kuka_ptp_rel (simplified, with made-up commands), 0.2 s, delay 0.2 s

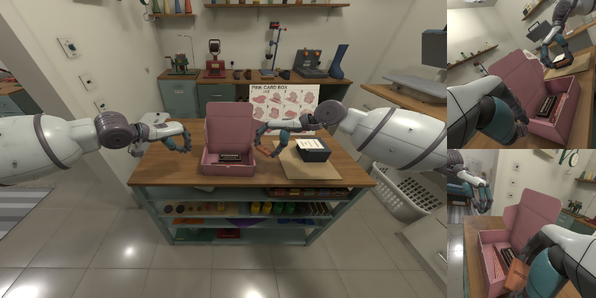R joints 98 61 -71 105 104 -47 -7, 723 -179 960, -9 35 -93, 70 69 19, 60, tips 21 15 153, 30 95 155, 6 96 155. L joints 113 67 -91 120 71 -26 16, 704 154 973, 25 -28 -93, -65 66 -37, 0, tips 20 -50 152, 30 -65 155, 6 -63 154. Torso joints 404. Base. Head 0 40. Camera 232 -1 1365, 77 0 -64, 0 -100 0

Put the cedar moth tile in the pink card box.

R: PTP_REL {A1 3.11, A2 -4.87, A3 -2.53, A4 -1.40, A5 -2.79, A6 -2.26, A7 -3.54}
R: GRIP(44.4)
L: PTP_REL {A1 0.29, A2 0.02, A3 0.15, A4 0.12, A5 0.14, A6 -0.25, A7 0.04}
L: GRIP(0.5)
SET_torso({t1 -2.3})
